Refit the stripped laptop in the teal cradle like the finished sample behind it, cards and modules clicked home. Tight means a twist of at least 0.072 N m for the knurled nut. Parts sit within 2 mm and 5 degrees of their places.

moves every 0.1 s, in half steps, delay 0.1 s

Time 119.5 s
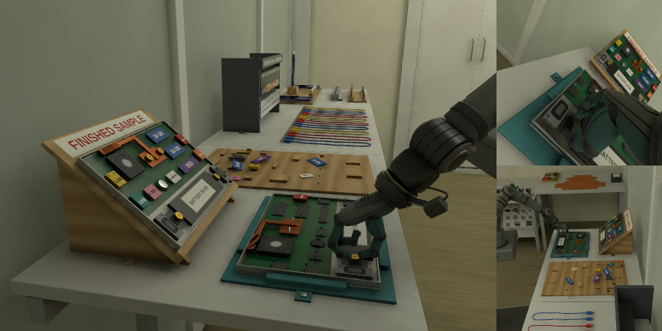C517 R540584398500600500403500523004t513526591i517549592m506538559e627490408

Rt503499499i498501499
Rt503498499i498504499
R500502500t502497500i499505500
Rt499498500i501504500
Rt494499500i505501500
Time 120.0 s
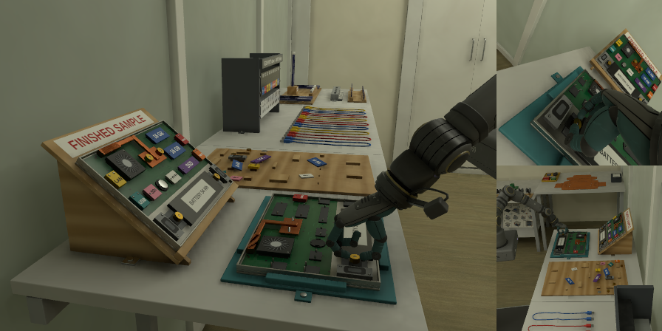C517 R540584398500600500403500523009t516524590i515553592m506538559e627490408

Rt490501500i508498500
Rt490502500i508497500
Rt494503500i504496500
Rt501506499i499493499
Rt506509498i496490497
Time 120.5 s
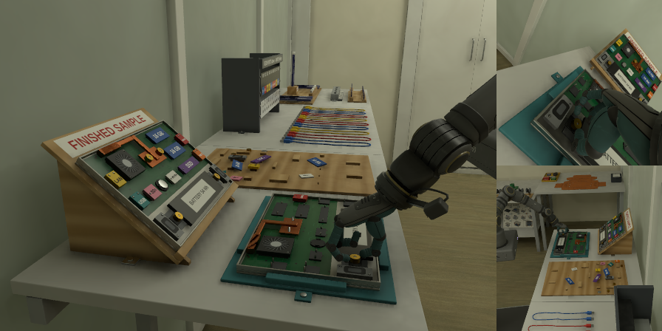C517 R540584398500600500403500523005t505526590i524550592m506538559e627490408

Rt507510497i495491496
Rt507507498i496494497
hold
Rt507507497i496494496
Rt507507496
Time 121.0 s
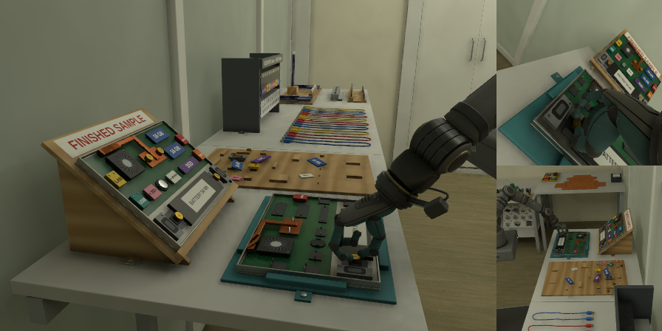C517 R540584398500600500403500523002t508528591i521547592m506538559e627490408

Rt508507496
Ri497493495
Rt507508496
hold
Ri500492496
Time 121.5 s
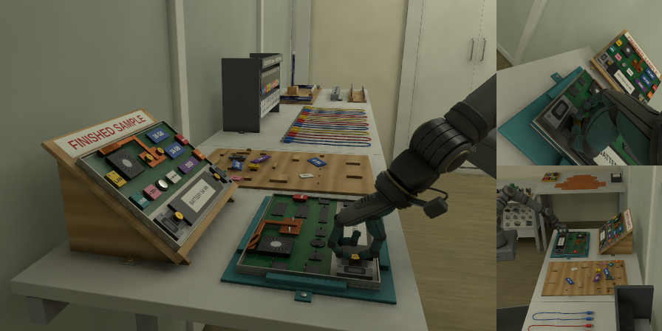C517 R540584398500600500403500523005t513526591i516549592m506538559e627490408

Rt503499499i500502499
Rt502498499i499505499
Rt501498499i500505499
Rt496498500i504503500
Rt492500500i508499500
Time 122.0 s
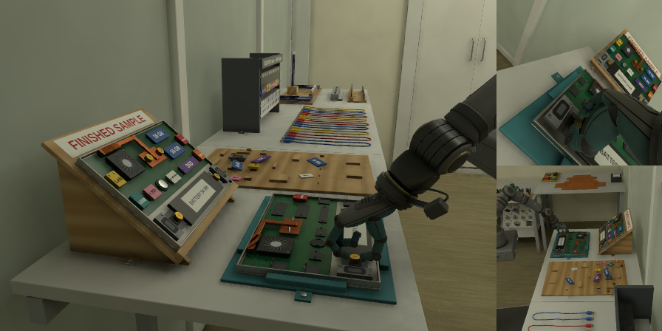C517 R540584398500600500403500523009t515524590i515554591m506538559e627490408

Rt489501500i509497500
Rt492503500i505496500
Rt498505500i500494500
Rt504508499i496491498
Rt507510497i495490496
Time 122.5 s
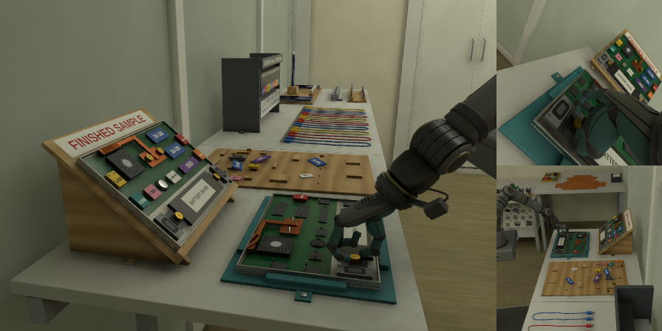C517 R540584398500600500403500523003t505528590i523548591m506538559e627490408

Rt507507498i496494497
hold
Rt507506497
Rt507507496
Rt508507496i497494496
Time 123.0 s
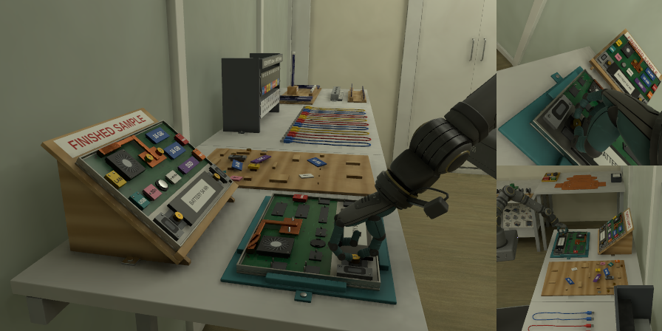C517 R540584398500600500403500523002t508528591i521547592m506538559e627490408

hold
Rt507508496i497493496
Rt506508496
Rt506509496
Rt503500499i499501499
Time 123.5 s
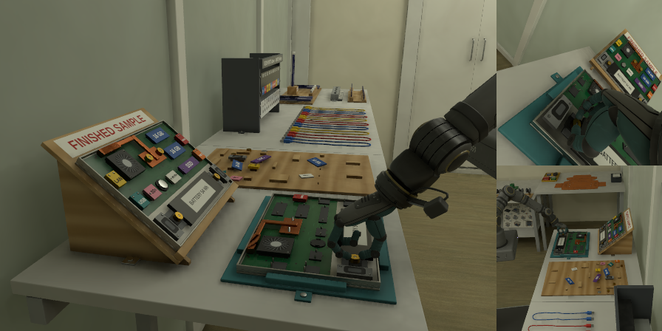C517 R540584398500600500403500523005t513526591i516549593m506538559e627490408

Rt502498499i499504499
Rt501497499i499505499
Rt498498500i502503500
Rt493500500i506500500
Rt490501500i509497500
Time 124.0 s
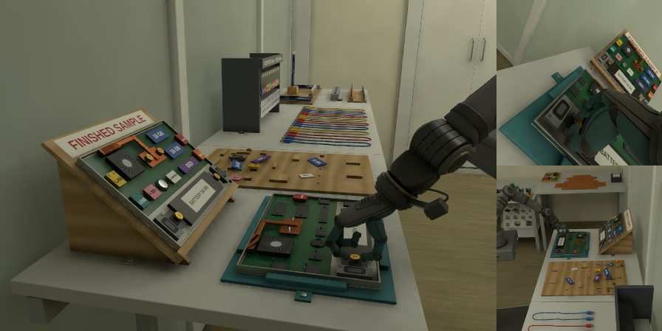C517 R540584398500600500403500523010t514524590i516554592m506538559e627490408

Rt490502500i507497500
Rt496504500i503495499
Rt502507499i498493498
Rt506510498i495490497
Rt507507498i495492497
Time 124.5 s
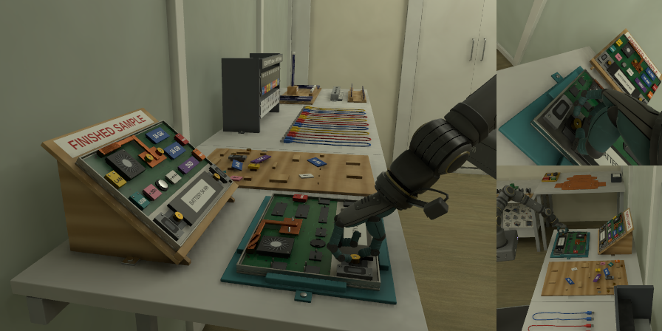C517 R540584398500600500403500523001t506528590i523546590m506538559e627490408

hold
Rt507506497
Rt507507497i496494496
Rt507507497
Rt507507496
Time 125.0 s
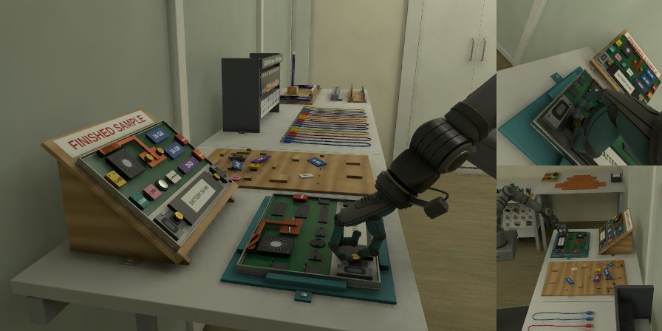C517 R540584398500600500403500523003t509527591i520548592m506538559e627490408

Rt507508496i497493495
Rt507508496
Rt506509496
Rt502500500i499500499
Rt501499499i500503499
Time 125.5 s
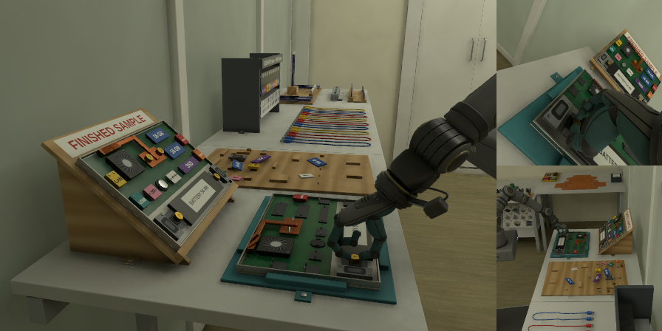C517 R540584398500600500403500523005t516526590i515549592m506538559e627490408

Rt500497500i499505500
Rt499497500i500504500
Rt495498500i504502500
Rt491501500i508499499
Rt490502500i509497500
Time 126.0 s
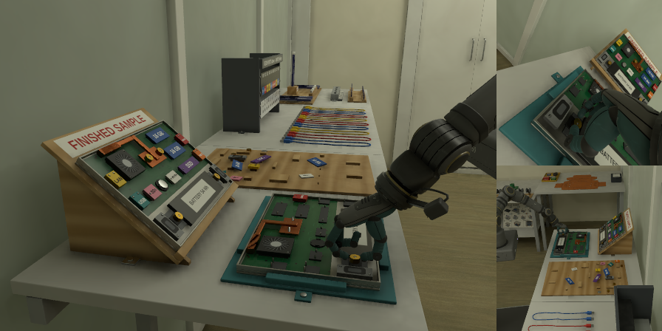C517 R540584398500600500403500523010t513524590i518554592m506538559e627490408

Rt493503500i505496500
Rt500505499i500493499
Rt505509498i496491497
Rt507510497i495490496
Rt507507498i496494497
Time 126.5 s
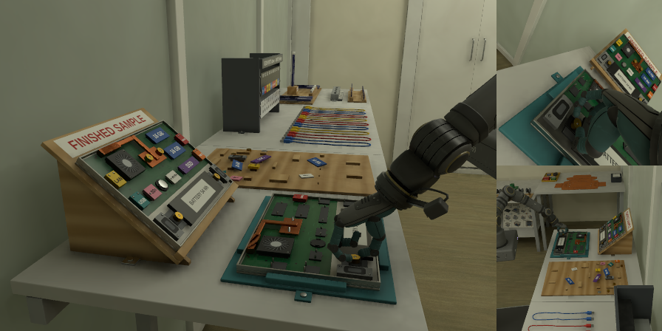C517 R540584398500600500403500523001t506528590i523546591m506538559e627490408

hold
Rt507507497
Rt507507497i496494496
Rt507508496
Rt507508496i496494496
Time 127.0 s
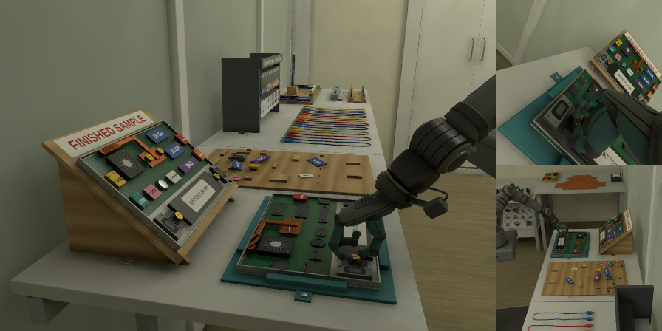C517 R540584398500600500403500523003t509527591i520548592m506538559e627490408

Rt507508496
hold
Rt505509496
Rt502499499i499502499
Rt503498499i499505499
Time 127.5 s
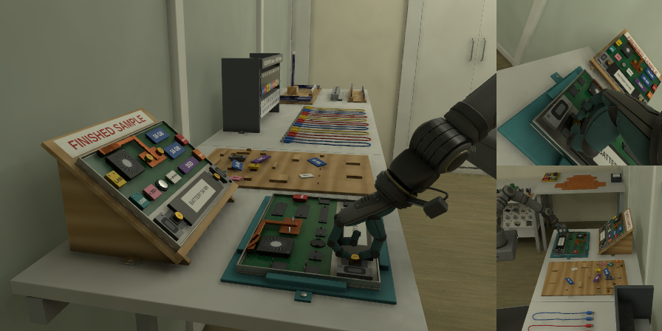C517 R540584398500600500403500523005t514526591i516549592m506538559e627490408

R500502500t501497500
Rt497498500i503503500
Rt492500500i507500500
Rt490501500i509497500
Rt492502500i507496500
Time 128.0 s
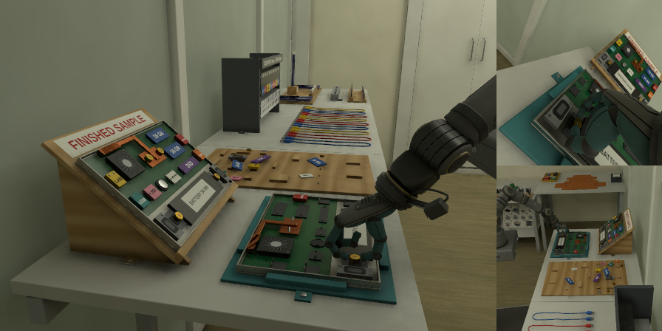C517 R540584398500600500403500523009t510524590i520553591m506538559e627490408

Rt497504500i502495500
Rt503508499i497492498
Rt506510497i494490496
Rt507507498
Ri496494497
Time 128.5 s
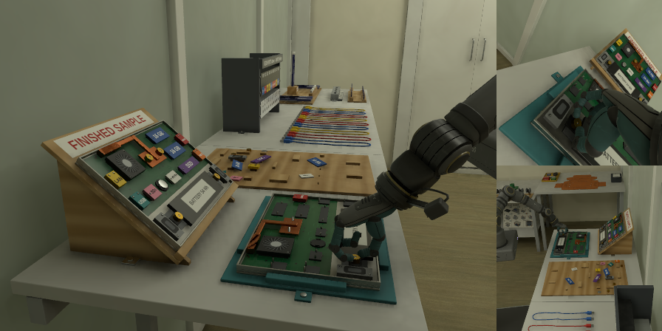C517 R540584398500600500403500523001t506529591i522546591m506538559e627490408

Rt507507497
Rt507507496i496494496
Rt507507496
Rt508508496
Ri498493496
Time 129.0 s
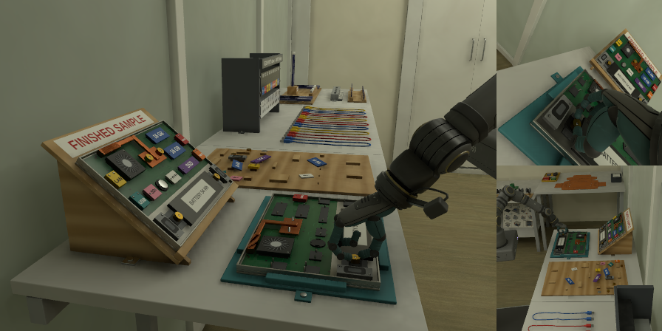C517 R540584398500600500403500523003t511527591i519548592m506538559e627490408

Rt506508496
hold
Rt503499499i498501499
Rt503498499i498504500
Rt502497499i498505500
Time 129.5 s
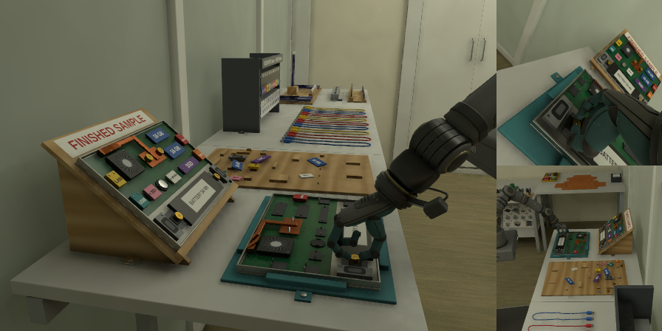C517 R540584398500600500403500523006t514526591i516550592m506538559e627490408

Rt499498500i501504500
Rt494499500i505501500
Rt491501500i509498500
Rt490502500i508496500
Rt495503500i504495499
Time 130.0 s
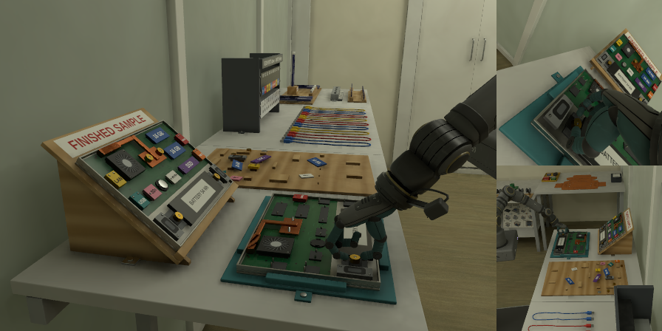C517 R540584398500600500403500523008t508524590i522553592m506538559e627490408

Rt501506499i499493498
Rt505509498i495491497
Rt506510498i495491497
Rt506507498i496494497
Rt507507497
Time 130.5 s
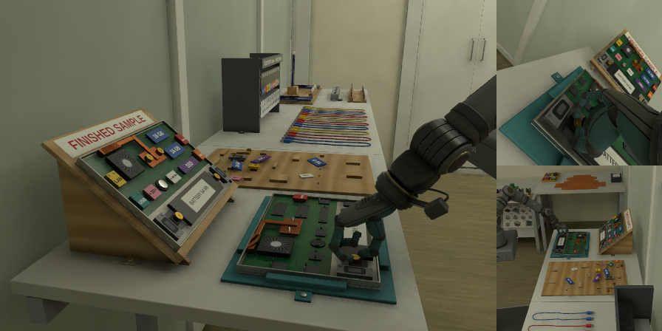C517 R540584398500600500403500523001t506528591i522546592m506538559e627490408

Rt507507497
Rt508507496
Ri497494496
Rt507508496i496494496
Rt507508496
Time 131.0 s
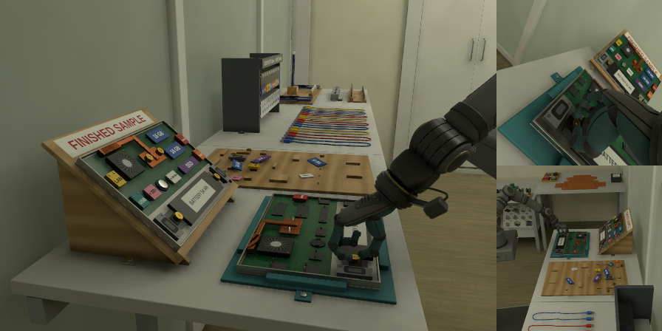C517 R540584398500600500403500523003t511527591i520548592m506538559e627490408

hold
hold
Rt503499499i499502499
Rt502498499i499505499
Rt501497499
